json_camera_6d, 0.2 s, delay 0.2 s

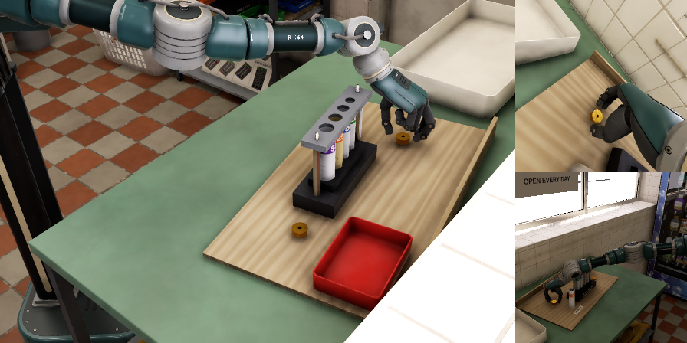R 290 -81 1236, 4 79 61, 93 19 -31, 40, tips 15 20 124, 24 75 126, 7 75 125, -10 40 63, -21 40 58. Base. Camera 748, -5 -79 -61
{"arm": {"position": [0.290, -0.081, 1.236], "rotation": [0.365, -0.578, 0.730, 0.930, 0.191, -0.314], "gripper": 0.040, "thumb": [0.015, 0.020, 0.124], "index": [0.024, 0.075, 0.126], "middle": [0.007, 0.075, 0.125], "ring": [-0.010, 0.040, 0.063], "little": [-0.021, 0.040, 0.058]}, "base": [0.000, 0.000, 0.000]}

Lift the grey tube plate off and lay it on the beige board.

{"arm": {"position": [0.280, -0.137, 1.186], "rotation": [0.397, -0.572, 0.718, 0.917, 0.213, -0.338], "gripper": 0.056, "thumb": [0.015, 0.011, 0.125], "index": [0.024, 0.082, 0.126], "middle": [0.007, 0.082, 0.125], "ring": [-0.010, 0.040, 0.065], "little": [-0.021, 0.039, 0.060]}, "base": [0.000, 0.000, 0.000]}
